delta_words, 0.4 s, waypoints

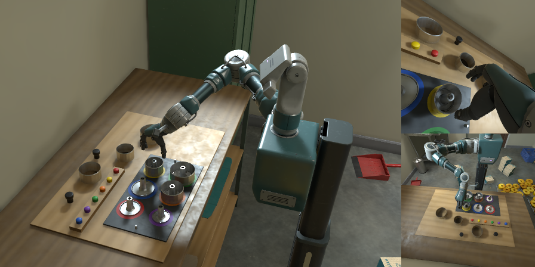R -136 1044 1352, 1 100 0, -82 0 57, 79, tips 15 0 125, 24 94 125, 7 94 125, -10 40 66, -21 39 60. Base. Camera 1135, 2 58 82, 100 -4 0

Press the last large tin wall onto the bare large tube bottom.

R left 21 down 1 away 149 cw 3 open 17t500490499i500509500m500510500l500500500 B500500500
